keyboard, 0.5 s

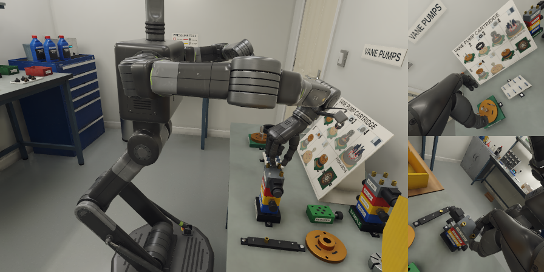R 235 359 617, 0 100 1, -97 0 -26, 7, tips 15 31 124, 15 63 126, 7 44 74, -10 41 66, -22 39 60. L 265 284 1036, 0 100 0, -99 0 11, 72, tips 15 -3 125, 23 -90 126, 6 -91 126, -10 -40 66, -22 -39 59. Base. Camera 530, 2 41 91, 100 -4 0

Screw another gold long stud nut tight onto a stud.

R> s1 q5
